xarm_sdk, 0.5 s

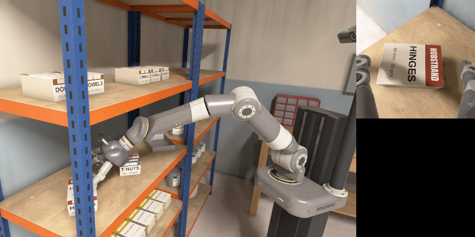R 902 -168 111, 78 1 -63, 1 -100 0, 152, tips 0 -93 176, 30 125 157, 0 90 178, -30 125 157. Camera 903 672 592, -38 -88 -29, -92 38 6
arm.set_servo_cartesian([902.3, -167.5, 111.0, -179.7, -51.0, 0.1])
arm.set_gripper_position(850)
arm.move_thumb(0.0, -92.7, 175.9)
arm.move_index(30.3, 124.5, 156.9)
arm.move_middle(0.0, 90.3, 178.2)
arm.move_ring(-30.3, 124.6, 156.9)

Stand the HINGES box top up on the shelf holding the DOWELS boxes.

arm.set_servo_cartesian([914.7, -157.9, 67.7, -179.7, -51.0, 0.2])
arm.move_thumb(0.0, -92.3, 176.1)
arm.move_middle(0.0, 90.1, 178.2)
